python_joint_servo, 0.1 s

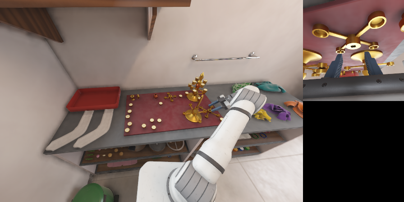R joints 43 62 58 31 94 39, 574 -330 64, -1 71 -71, -100 -1 0, 47. Torso joints 457. Base. Camera 5 152 691, 71 2 -70, 3 -100 0
arm.servo_j([0.758, 1.089, 1.017, 0.536, 1.635, 0.672])
arm.gripper.move(0.047)
torso.move(0.457)
base.move(0.000, 0.000, 0.000)

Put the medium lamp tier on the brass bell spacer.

arm.servo_j([0.759, 1.095, 1.021, 0.536, 1.626, 0.668])
